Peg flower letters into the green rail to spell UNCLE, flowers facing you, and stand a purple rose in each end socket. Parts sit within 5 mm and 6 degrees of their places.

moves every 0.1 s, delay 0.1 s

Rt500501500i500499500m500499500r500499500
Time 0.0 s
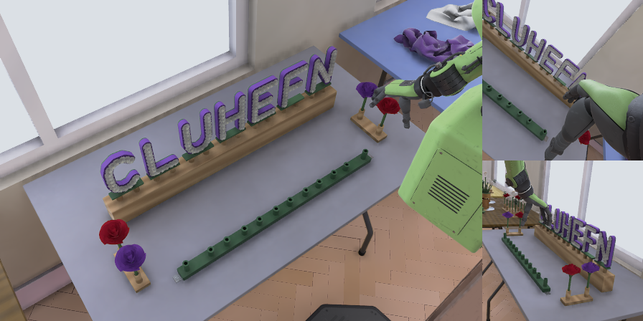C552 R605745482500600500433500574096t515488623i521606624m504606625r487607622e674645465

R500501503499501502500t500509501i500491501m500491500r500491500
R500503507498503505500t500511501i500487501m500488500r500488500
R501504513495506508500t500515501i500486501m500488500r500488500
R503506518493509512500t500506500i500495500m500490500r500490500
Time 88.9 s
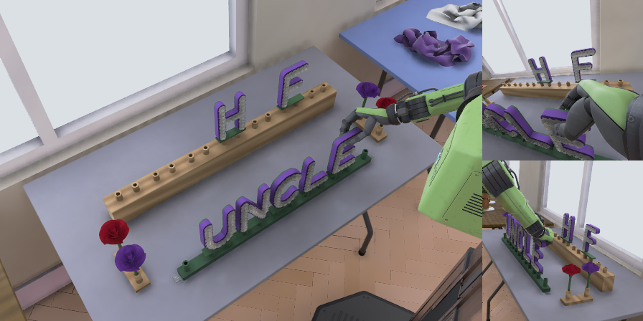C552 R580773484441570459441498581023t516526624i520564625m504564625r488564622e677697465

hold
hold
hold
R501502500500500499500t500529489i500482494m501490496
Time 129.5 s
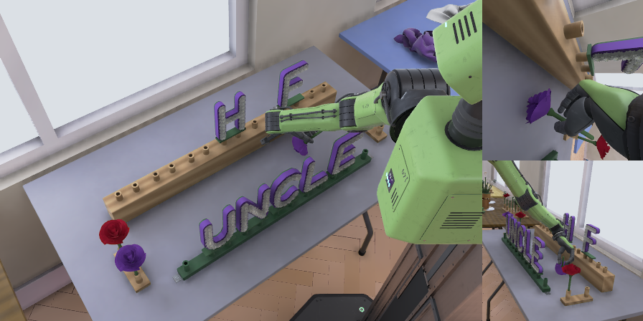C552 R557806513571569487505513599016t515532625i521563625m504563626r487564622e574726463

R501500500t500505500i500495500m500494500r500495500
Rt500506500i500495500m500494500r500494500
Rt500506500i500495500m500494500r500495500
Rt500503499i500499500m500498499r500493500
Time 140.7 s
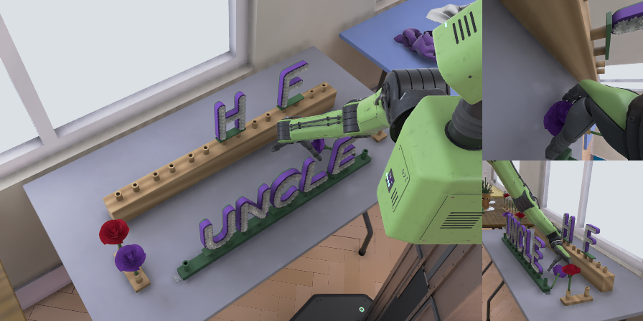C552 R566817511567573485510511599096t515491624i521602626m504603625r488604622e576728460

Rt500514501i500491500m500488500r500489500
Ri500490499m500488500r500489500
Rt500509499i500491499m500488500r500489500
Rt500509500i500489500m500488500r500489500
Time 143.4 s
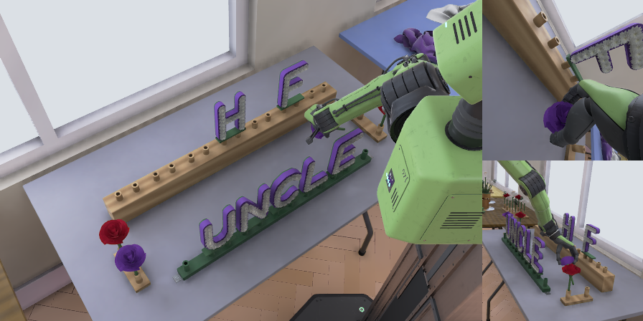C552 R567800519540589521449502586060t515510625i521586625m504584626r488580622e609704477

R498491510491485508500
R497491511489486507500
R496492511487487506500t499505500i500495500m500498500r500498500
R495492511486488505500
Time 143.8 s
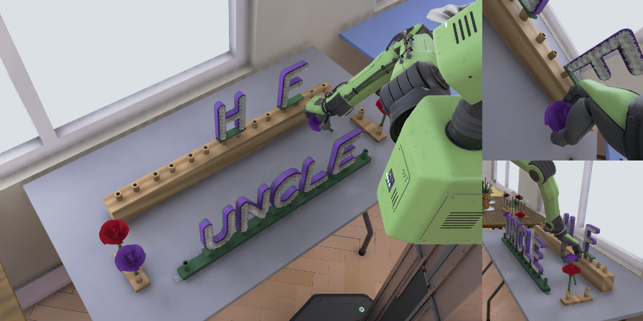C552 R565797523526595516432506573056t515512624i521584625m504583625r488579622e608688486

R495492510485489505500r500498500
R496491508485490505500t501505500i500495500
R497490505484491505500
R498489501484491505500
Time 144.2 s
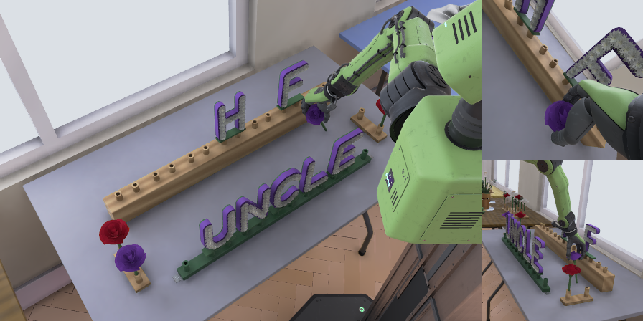C552 R563794527518598499421515560055t514513624i521583625m504582625r488577622e602679491

R501489497484491506500
R503489492484491507500
R506490487484492508500
R509491483484493509500
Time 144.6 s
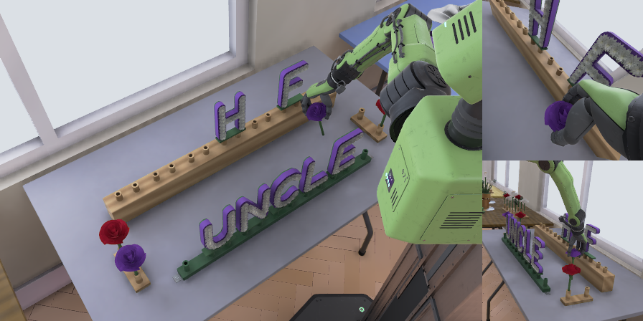C552 R563789524510597478413519545054t515513624i521582625m504582625r488577622e601678492

R511493479485493510500
R513494476486493511500
R514495474486494513500
R514496476488496512500
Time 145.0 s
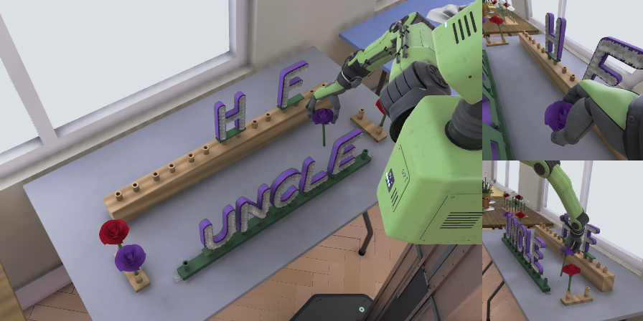C552 R567786515499591459406514532054t515513624i521582625m504581625r488577622e605682489

R513497480490498510500
R509497487494499506500
R504498494497499503500
hold
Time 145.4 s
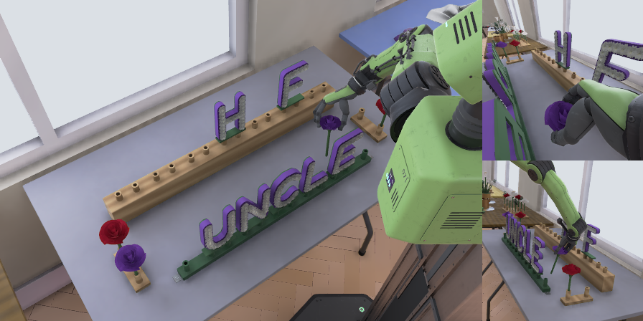C552 R571785508489585449404505528054t515513624i521582625m504581625r488577622e610688485

hold
hold
hold
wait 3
R490499498501499500500
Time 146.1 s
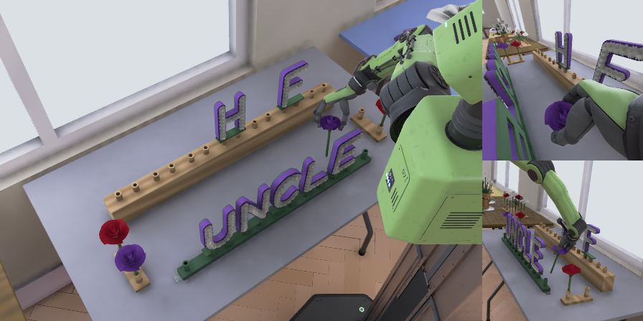C552 R571785508489585448404505528053t515513624i521582625m504581625r488577622e610688485

R478498495501497501500
R462497492502495501500t501505500i499495500m500498500r500499500
R454495489503495501500
R458495490503496501500
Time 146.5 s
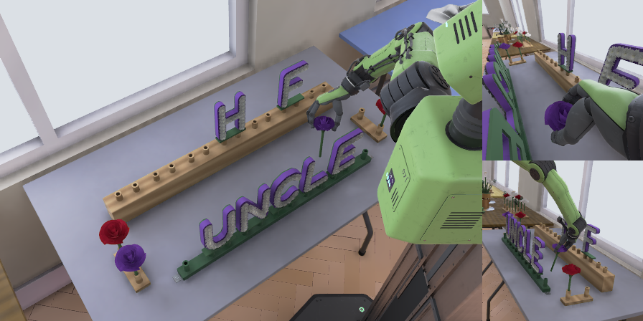C552 R563784506491586449403504524053t515513624i521582625m504581625r488577622e608687487

R470495492503497501500
R485498495
R494499498
hold
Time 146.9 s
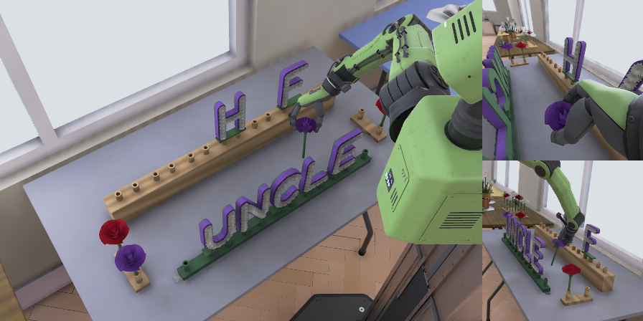C552 R550783503492588452402502520052t515514624i521581625m504580625r488576622e603684489

hold
R501499500
R501494500e500495500
R500486500e500487500
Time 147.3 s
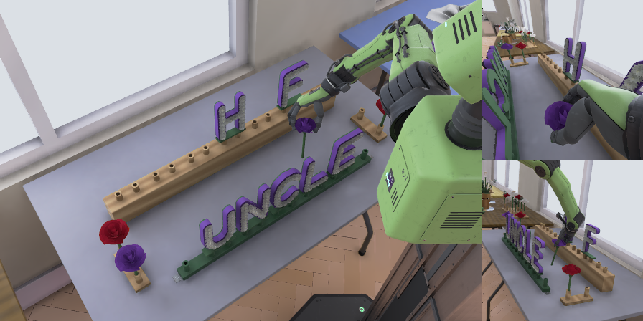C552 R550783503492587452402502520052t515514624i521581625m504580625r488576622e603684489

R500478499e500479500
R500475499e499476500
R501476499e500476500
R500481499e500481500
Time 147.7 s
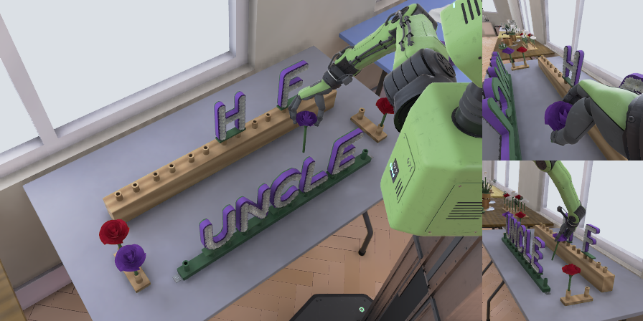C552 R550773503492587452402502520052t515514624i521581625m504580625r488576622e603674489

R500490499
hold
hold
hold
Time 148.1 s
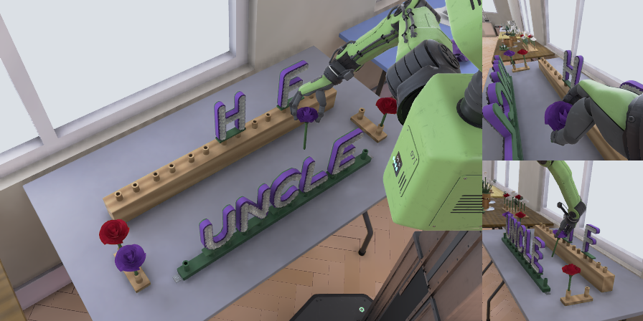C552 R550770503492587452402502520052t515514624i521581625m504580625r488576622e603671489

R500499500
Rt499505500
B496500493
B487500478
R502499500 B476501459
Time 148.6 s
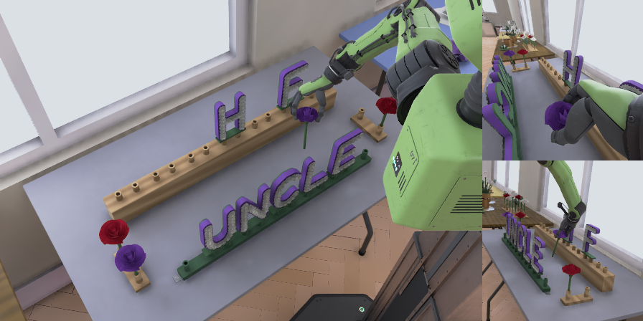C552 R550770503492587452402502520052t515514624i521581625m504580625r488576622e603671489

R506499500 B466502442
R508499500 B460503431
B458503428
B459503430
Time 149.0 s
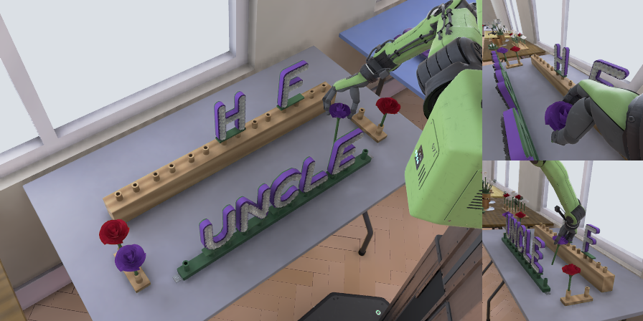C552 R583770508486587454406502534052t514514624i521581625m504580625r488576622e633671486

B463502438
B471502451
R497500500 B481501468
B492501486
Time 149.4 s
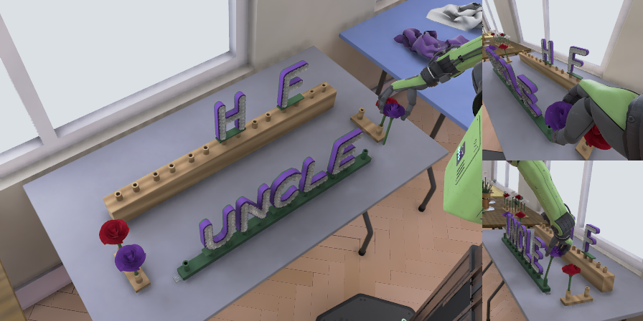C552 R626770506476587458414502551052t514514624i521581625m504580625r488576622e672671475

R495500501
hold
hold
hold
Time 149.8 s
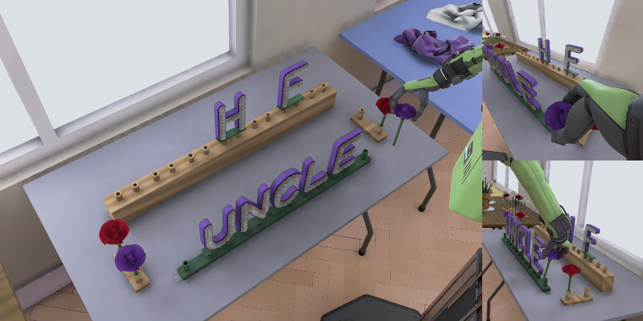C552 R627770506476588458415502552052t514514624i521581625m504580625r488576622e673671475

Rt501505500
hold
hold
hold
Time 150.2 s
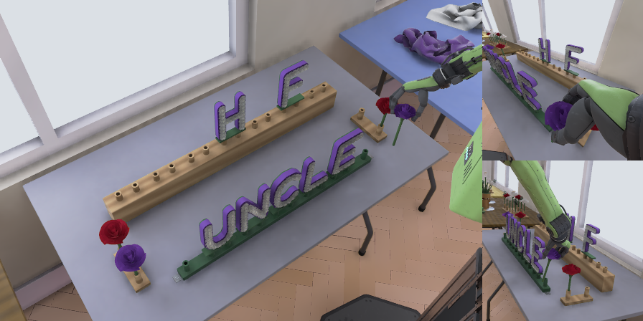C552 R628770506476587458414502552052t515514624i521581625m504580625r488576622e673671475

hold
R499500499 B500500500
R493502498502500500500
R483504496504499499500
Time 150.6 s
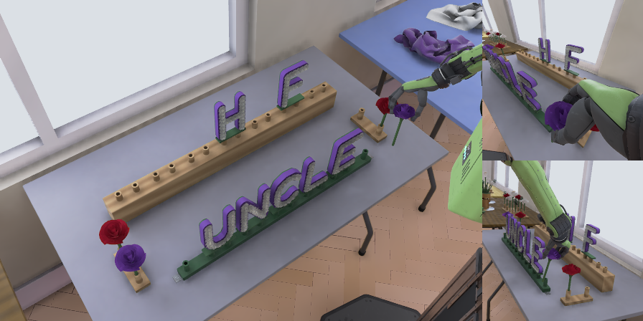C552 R627770506476588458415502552051t515514624i521581625m504580625r488576622e672671475

R469506492506499498500
R460506488508499498500
R460505487509499498500
R466502488509500498500
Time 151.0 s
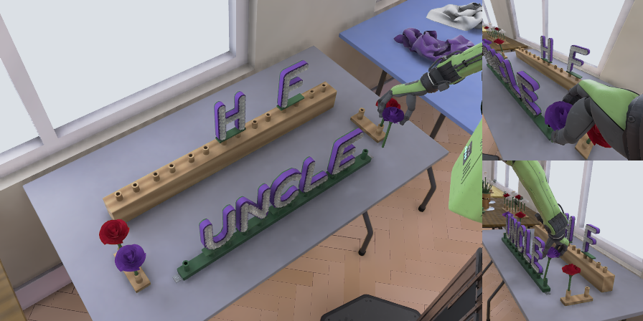C552 R616773503479591464414500551051t515514624i521581625m504580625r488576622e671671476

R474501490507501499500
R482501492505502499500
R489503495502503499500
R494503498501503500500
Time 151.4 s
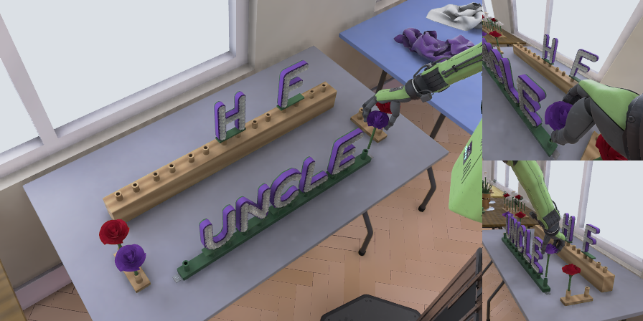C552 R605774500481595474414497552051t515514624i521581625m504580625r488576622e671672476

hold
hold
R501500499500501500500
R500500499
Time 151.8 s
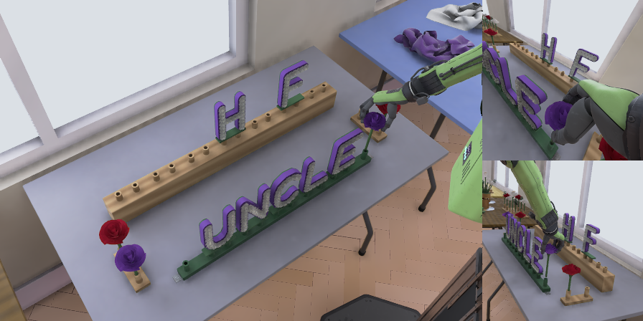C552 R604774500480595475416497554051t515514624i521581625m504580625r488576622e671673475

hold
R500500500
R501502499501501500500
R502504498502502500500
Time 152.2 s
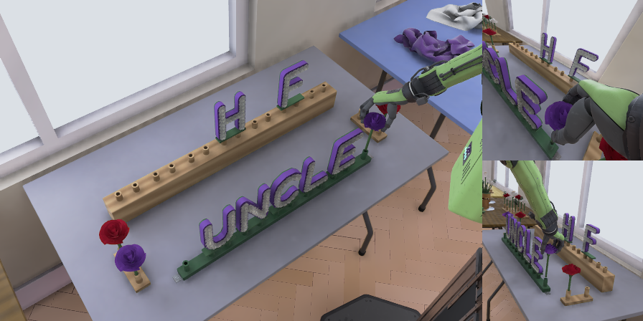C552 R604775499480595475416497555051t515514624i521581625m504580625r488576622e671673475

R501505498501503500500
R500505499501504500500
R499505500500505500500
R499505500500506500500
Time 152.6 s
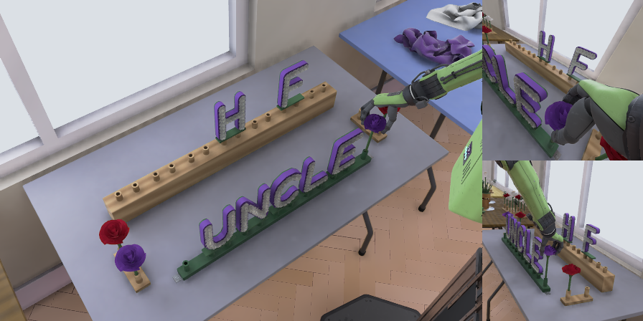C552 R604777499479595477418496558051t515514624i521581625m504580625r488576622e672676473

R500506500500507500500
R500506499500507500500
R500504499
hold
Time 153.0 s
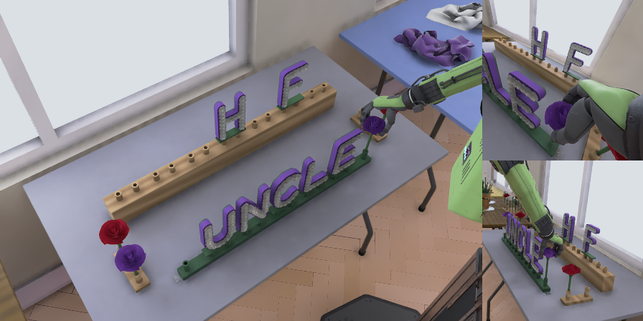C552 R604779499478595479424496565051t515514624i521581625m504580625r488576622e674679471

hold
hold
hold
R500504501500505500500
R500508501499509501500
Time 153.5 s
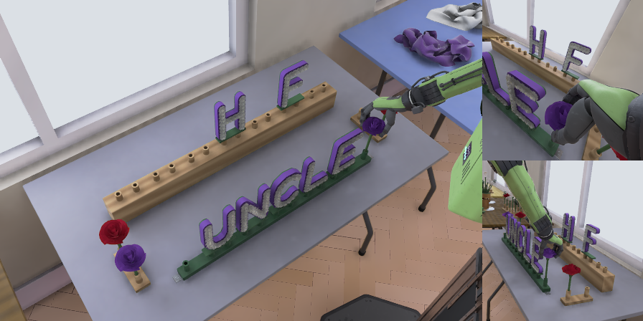C552 R604780499477595479425496566051t515514624i521581625m504580625r488576622e674680470

R500511501499511501500
R501511501500509500500
R500510500501508500500
R500509500500506500500
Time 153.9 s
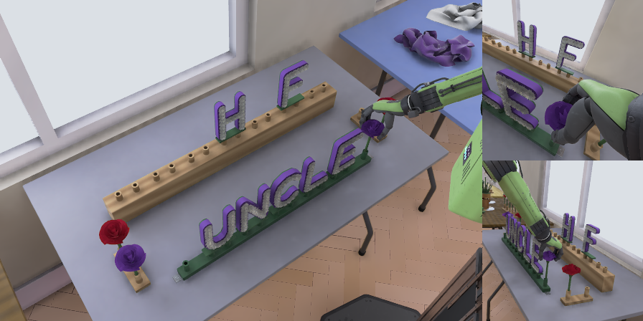C552 R604783500474595482434496575051t515514624i521581625m504580625r488576622e675685466

R499508500500505500500
R500507500500505500500
R500504500
Ri501495500m500498500r500498500
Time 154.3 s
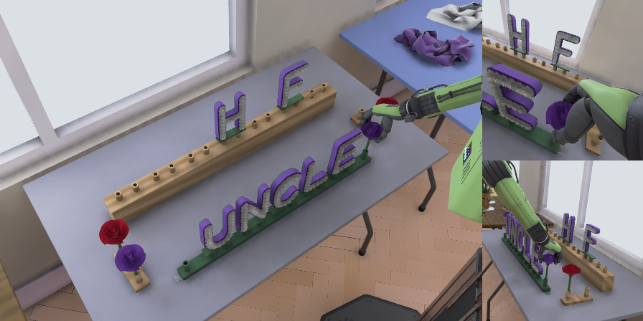C552 R604787500473595484440496580050t515515624i521580625m504580625r488576622e675689463

Rt500503500i501496500
Rt500502500i500497500m500499500
Rt500501500
Ri499498500
Rt500501500i500499500
Rt500501500i501500500
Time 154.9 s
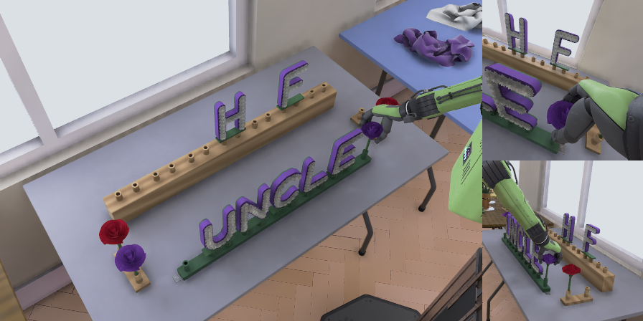C552 R604787500473595484441496581050t515515624i522581625m504579625r488574622e675690462

Rt500499500i501501500m500502500r500502500
Rt500498500i500503500m500503500r500503500
R500499500t500496500i500504500m500505500r500505500
Rt500491500i499508500m500508500r500512500
R500498500500499500500t500484500i499515500m500515500r500519500
Rt500481499i499517500m500518500r500523500
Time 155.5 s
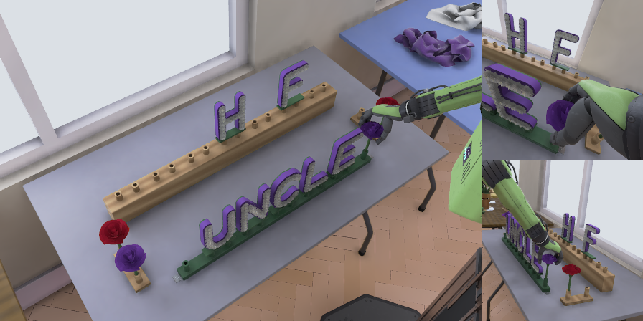C552 R604787500473595484441497581063t515508625i522587626m504586625r488583622e675690462

R500498500t500486499m500514500r500516499
R500498500
R500496500500499500500
R500495500500498500500
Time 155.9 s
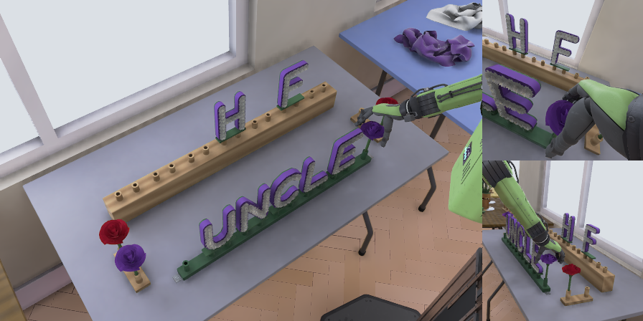C552 R604786500473595483440497580096t515491624i521602625m504602625r488603621e675688463

R501492501500496500500
R502490501499495499500
R502485502499492499500
R502480502498487499500
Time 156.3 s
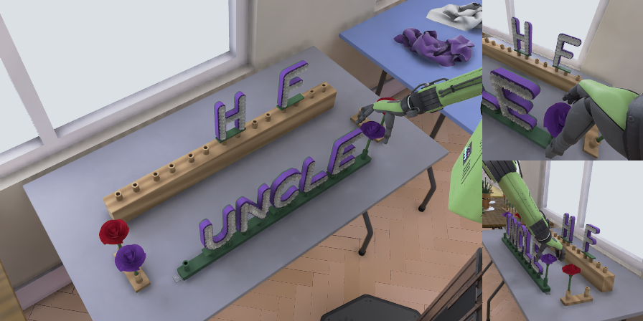C552 R604783500475595481435498576096t515491624i521602625m504602625r488603621e675685466

R505479505497483499500
R511481509497482500500
R520484515497483501500
R529486518498483502500
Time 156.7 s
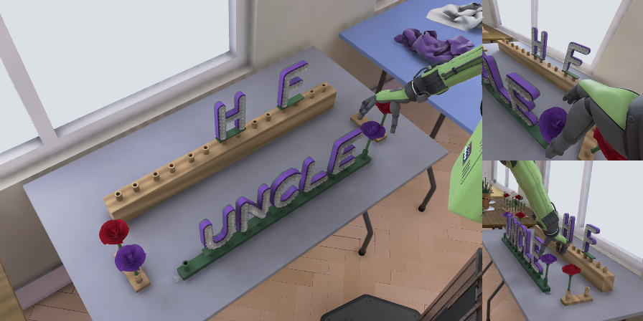C552 R609774504481594471418501557096t515491624i521602625m504602625r488603621e670671477

R539488515499484502500
R547489509499484501500
R552491504500485501500
R554494501501487500500
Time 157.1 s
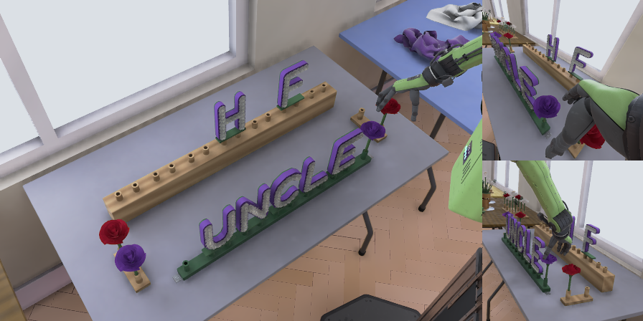C552 R625770508486593467408500539096t515491624i521602625m504602625r488603621e670668478

R548496498501490500500
R537496498501493500500
R522498499501496500500
R510499500
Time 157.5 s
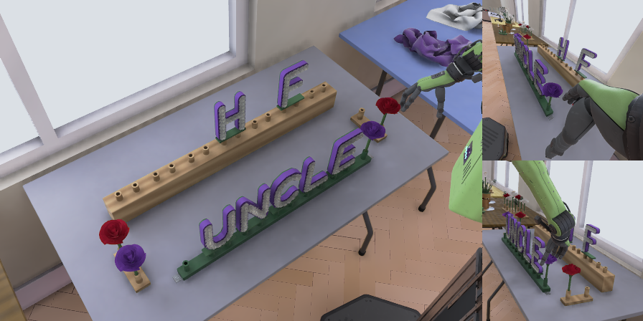C552 R643768507489594468404498527096t515491624i521602625m504602625r488603621e673668476

hold
hold
hold
hold
B500500501
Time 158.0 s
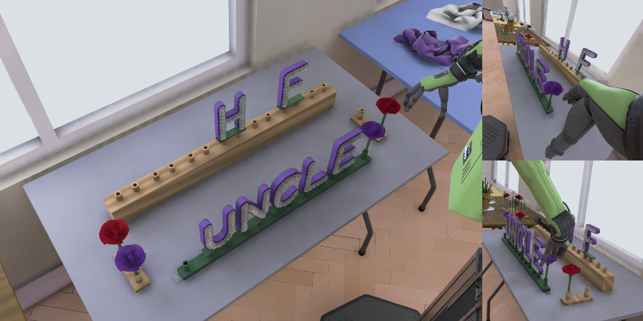C552 R644768507490594468404499526096t515491624i521602625m504602625r488603621e673668476

B500500507
B500500520
B500500536
R498500500 B500500551
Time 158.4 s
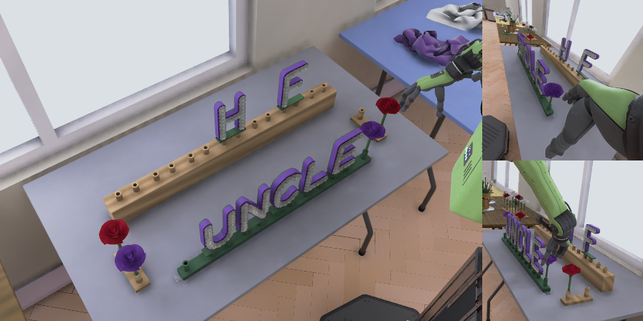C552 R640768508491594468403499523096t515491624i521602625m504602625r488603621e671668476

R497500500 B500500561
B500500570
R499500499 B500500575
B500500578
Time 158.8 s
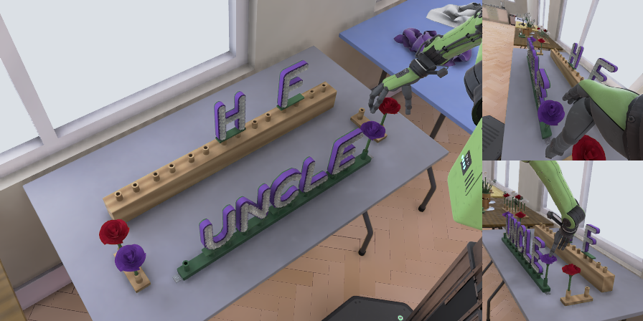C552 R613768508497594466400499505096t515491624i521602625m504602625r488603621e652668482

B500500577
B500500573
B500500567
B500500557
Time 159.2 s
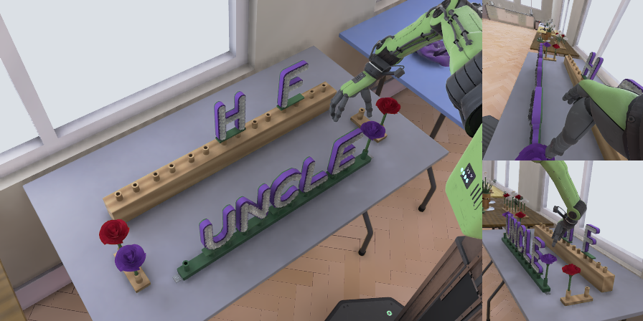C552 R582768501504594467401499484096t515491624i521602625m504602625r488603621e625668485

B500500544
B500500530
R502500501 B500500515
B503500508
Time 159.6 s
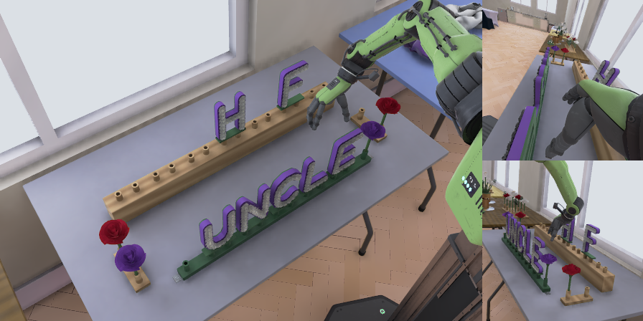C552 R566768495508594467404499472096t515491624i521602625m504602625r488603621e609668484

R502500501 B511500511
B521500523
R496500498 B532501535
R493500497 B542502547
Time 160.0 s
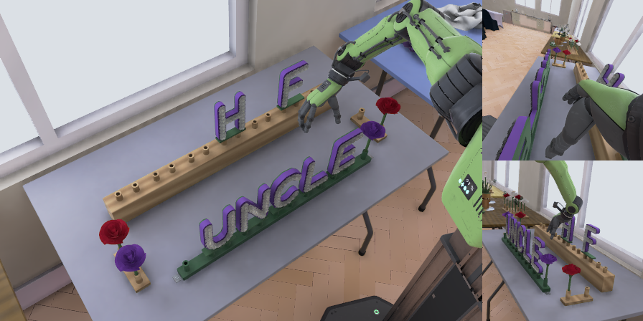C552 R553768491510594468406498467096t515491624i521602625m504602625r488603621e594668481

B550503556
B557503563
B563504568
B568504574
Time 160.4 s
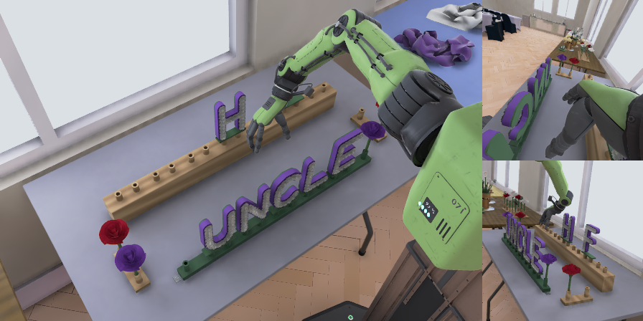C552 R509768469516594470413499451096t515491624i521602625m504602625r488603621e552668467

R499499498 B570505578
B572505580
B572505580
B570505577
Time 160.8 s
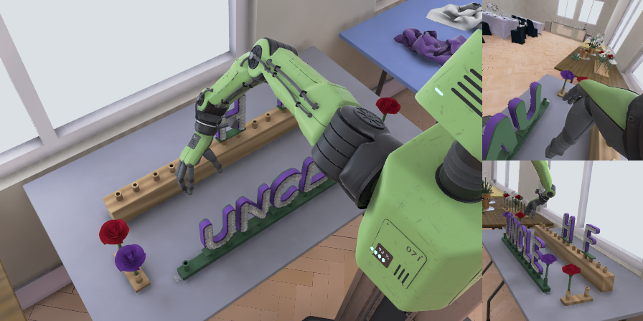C552 R459768430522594474427499432096t515491624i521602625m504602625r488603621e502668438

R502499499 B567505574
B561504567
B555504559
R502500502 B548503552
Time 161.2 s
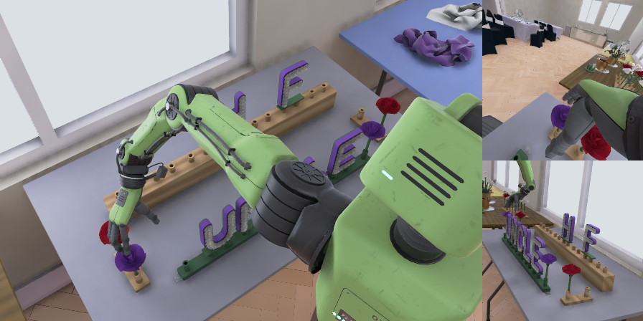C552 R425768387527594480442499419096t515491624i521602625m504602625r488603621e465668404

B539502542
B529502530
B519501520
R502500504
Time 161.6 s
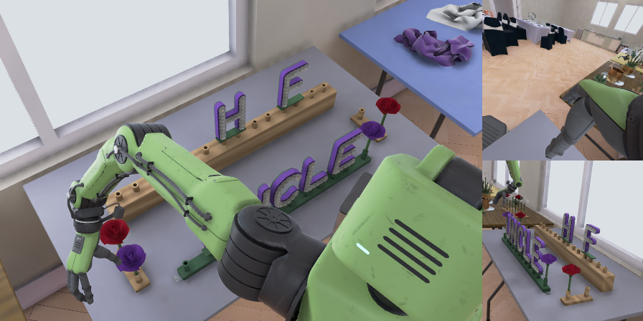C552 R411768364529594483450499413096t515491624i521602625m504602625r488603621e449668385

R502500504
hold
hold
hold
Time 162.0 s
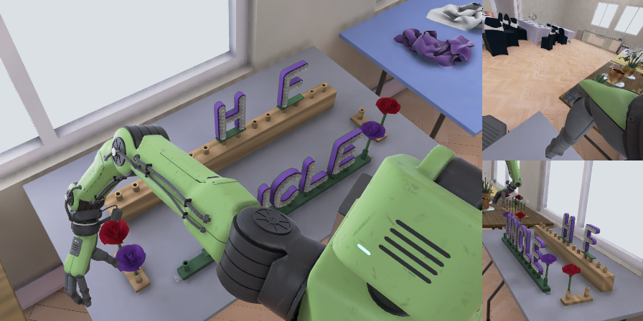C552 R412768365528594482450499414096t515491624i521602625m504602625r488603621e450668385

hold
hold
hold
hold
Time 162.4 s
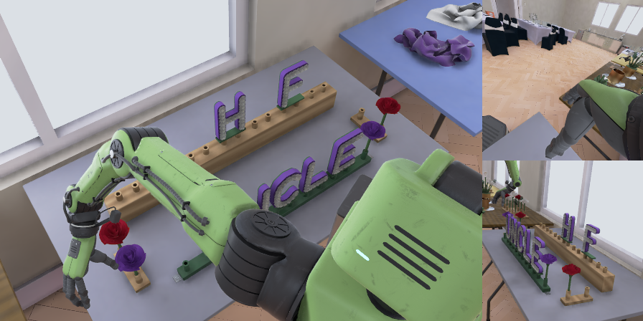C552 R411768364528594482450499413096t515491624i521602625m504602625r488603621e449668384

hold
hold
R503501507501500501500
R506501517
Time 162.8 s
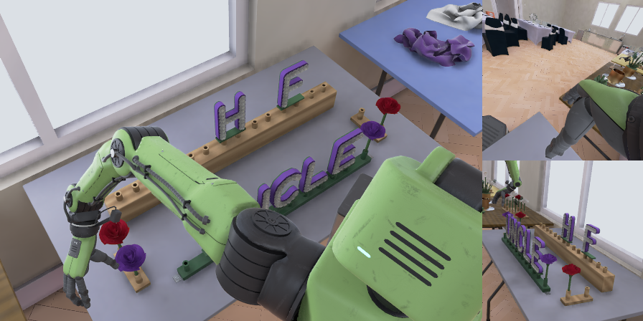C552 R411768365528594483450499413096t515491624i521602625m504602625r488603621e449668385

R512502531502499502500
R516502541502499503500
R521506544503499505500
R522511541504500506500
